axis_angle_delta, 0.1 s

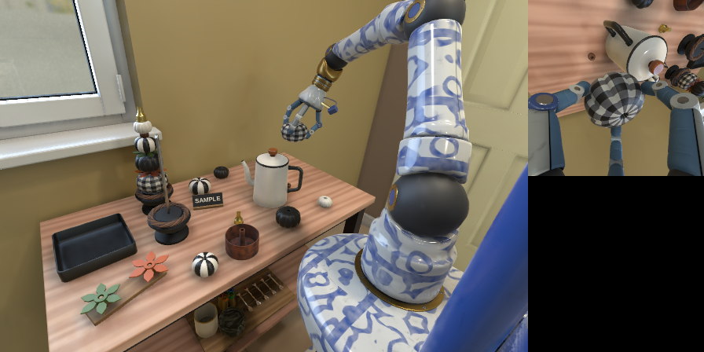R 543 -177 991, 22 36 -91, 47 78 42, 80, tips 0 -49 146, 41 24 146, -41 24 146. Base. Camera -49 442 1258, 68 -56 -47, -62 -78 4

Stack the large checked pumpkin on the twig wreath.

position: 1.1 3.3 4.2; rotation: 0.00 0.00 -1.00 3.0; gripper: 6.5; thumb: 0.0 1.7 -0.3; index: -2.3 -1.3 -0.6; middle: 2.3 -1.4 -0.6
base: 0.0 0.0 0.0
